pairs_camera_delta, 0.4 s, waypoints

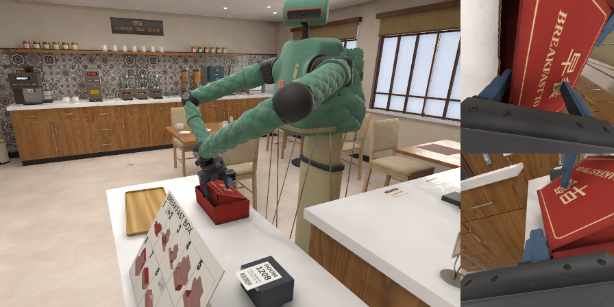R 12 166 1429, 41 49 -77, -90 12 -41, 0. L -58 170 1292, 27 87 41, 86 -41 30, 88. Base. Camera 1499, 0 -96 -29

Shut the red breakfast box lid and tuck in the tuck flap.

R: position x=+0 y=+0 z=+0 rotation rx=+0.0 ry=-0.1 rz=+0.0 grip=+4 | L: position x=-4 y=-2 z=-2 rotation rx=-3.6 ry=-2.2 rz=+7.0 grip=+14
